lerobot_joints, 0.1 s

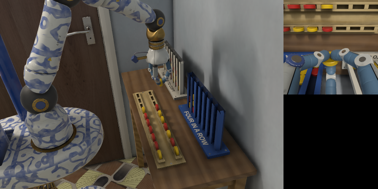R joints -12 22 7 102 -3 55 -40, 489 137 908, 1 0 -100, 50 87 1, 7, tips 0 -11 145, 9 3 144, -13 8 146. Torso joints 451. Base. Camera 287 -728 1425, 12 83 -54, 98 -20 -9
{"j1.pos": -11.7, "j2.pos": 21.9, "j3.pos": 7.4, "j4.pos": 102.1, "j5.pos": -3.3, "j6.pos": 55.4, "j7.pos": -39.7, "grip.pos": 5, "thumb_x.pos": 0.0, "thumb_y.pos": -10.6, "thumb_z.pos": 144.5, "index_x.pos": 8.9, "index_y.pos": 3.3, "index_z.pos": 144.1, "middle_x.pos": -12.8, "middle_y.pos": 7.8, "middle_z.pos": 146.1, "t1.pos": 450.8, "forward.pos": 0.0, "left.pos": 0.0, "turn_left.pos": 0.0}

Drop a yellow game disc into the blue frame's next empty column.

{"j1.pos": -8.0, "j2.pos": 21.4, "j3.pos": 6.7, "j4.pos": 95.5, "j5.pos": -2.8, "j6.pos": 62.8, "j7.pos": -44.7, "grip.pos": 0, "thumb_x.pos": 0.0, "thumb_y.pos": -8.7, "thumb_z.pos": 143.4, "index_x.pos": 5.7, "index_y.pos": 5.1, "index_z.pos": 143.5, "middle_x.pos": -4.3, "middle_y.pos": 1.3, "middle_z.pos": 141.3, "t1.pos": 450.8, "forward.pos": 0.1, "left.pos": 0.0, "turn_left.pos": 0.0}
